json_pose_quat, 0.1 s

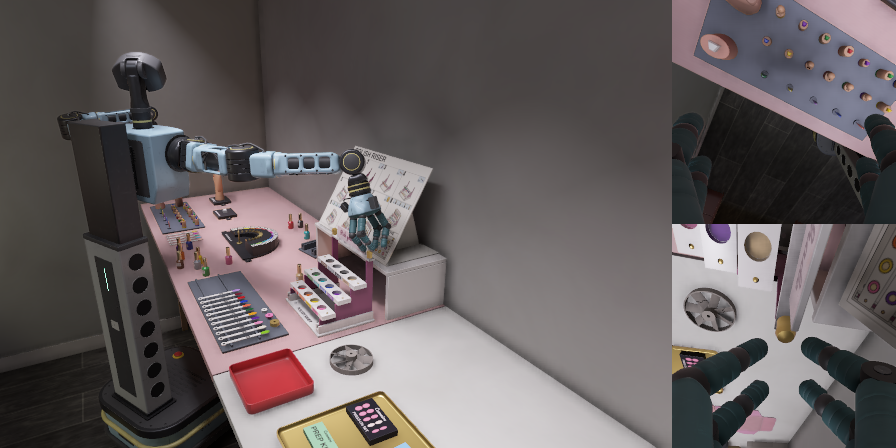R 112 -864 994, -11 -36 -93, 96 -28 0, 23, tips 18 -19 131, 19 20 132, -19 19 131, -19 -20 131. L 355 420 1017, 0 0 -100, 0 -100 0, 112, tips 19 66 131, 19 -66 131, -19 -66 131, -19 66 131. Base. Camera -874 -1451 1458, 77 55 -33, 58 -82 -1
{"right": {"position": [0.112, -0.864, 0.994], "rotation": [0.114, 0.786, 0.589, -0.153], "gripper": 0.023, "thumb": [0.018, -0.019, 0.131], "index": [0.019, 0.020, 0.132], "middle": [-0.019, 0.019, 0.131], "ring": [-0.019, -0.020, 0.131]}, "left": {"position": [0.355, 0.420, 1.017], "rotation": [0.000, -1.000, 0.000, 0.001], "gripper": 0.112, "thumb": [0.019, 0.066, 0.131], "index": [0.019, -0.066, 0.131], "middle": [-0.019, -0.066, 0.131], "ring": [-0.019, 0.066, 0.131]}, "base": [0.000, 0.000, 0.000]}

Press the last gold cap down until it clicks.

{"right": {"position": [0.112, -0.864, 0.993], "gripper": 0.012, "thumb": [0.018, -0.014, 0.131], "index": [0.019, 0.014, 0.132], "middle": [-0.019, 0.014, 0.131], "ring": [-0.019, -0.015, 0.131]}, "left": {"position": [0.356, 0.420, 1.017]}}
